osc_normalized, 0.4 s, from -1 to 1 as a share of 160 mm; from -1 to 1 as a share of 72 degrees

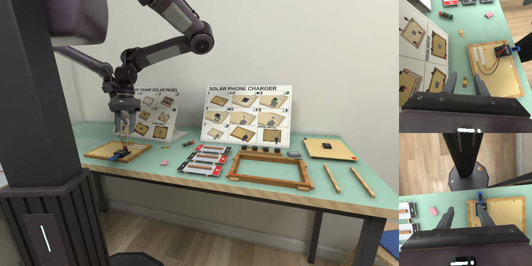R 176 -106 142, -24 9 -97, 33 94 0, 55. L 416 -42 117, -30 -43 -85, -83 56 0, 40. Base. Camera -569 -408 356, 95 1 -31, 0 -100 -4

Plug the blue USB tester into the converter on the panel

done
